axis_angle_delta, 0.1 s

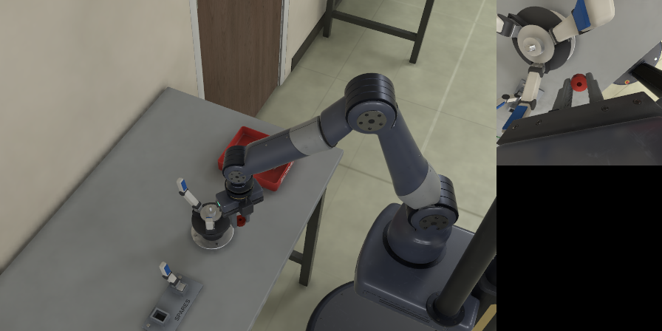R 482 176 122, 0 0 -100, -57 -82 0, 27. Camera 91 885 1315, 29 -57 -77, -89 -46 0

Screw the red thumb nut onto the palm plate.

position: 3.9 0.0 2.5; rotation: -0.03 -0.01 1.00 18.0; gripper: 0.1
